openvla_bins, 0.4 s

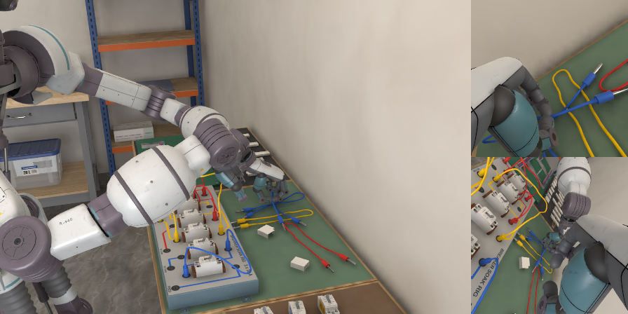R 16 95 1322, 46 75 48, -20 -44 88, 11, tips 24 36 133, 26 81 135, 9 54 92. L 124 154 1723, 7 92 39, -97 16 -20, 0, tips 25 -50 132, 28 -64 134, 9 -56 79. Base. Camera 843, -4 -92 -38

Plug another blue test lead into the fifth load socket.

128 128 128 128 128 128 24 128 128 128 128 128 128 128 128 128 123 75 135 127 129 129 1 128 128 128 128 128 128 128 128 128 128 128 128
